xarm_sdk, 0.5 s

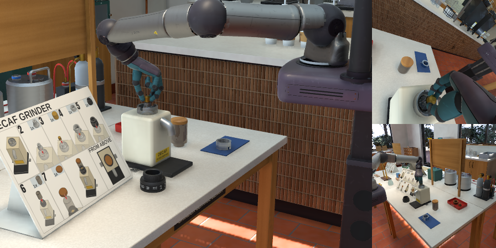R 569 74 219, 1 -2 -100, -72 -69 0, 11, tips 15 32 124, 24 59 125, 6 59 125, -9 41 57, -21 41 52. Base. Camera -216 1616 675, 37 -88 -30, -92 -39 1
arm.set_servo_cartesian([568.6, 73.8, 218.9, 179.7, -0.9, -46.4])
arm.set_gripper_position(100)
arm.move_thumb(14.8, 32.3, 123.8)
arm.move_index(23.6, 58.6, 124.7)
arm.move_middle(6.4, 58.7, 125.1)
arm.move_ring(-9.4, 40.6, 57.2)
arm.move_little(-21.2, 40.5, 51.7)
base.move(0.0, 0.0, 0.0)

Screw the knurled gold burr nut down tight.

arm.set_servo_cartesian([568.1, 73.3, 218.6, 180.2, -0.6, -114.2])
arm.set_gripper_position(0)
arm.move_thumb(16.5, 44.2, 120.5)
arm.move_index(22.5, 52.9, 122.9)
arm.move_middle(6.1, 51.1, 122.1)
arm.move_ring(-10.3, 42.4, 56.0)
arm.move_little(-21.3, 41.7, 51.1)
base.move(0.0, -0.1, 0.0)
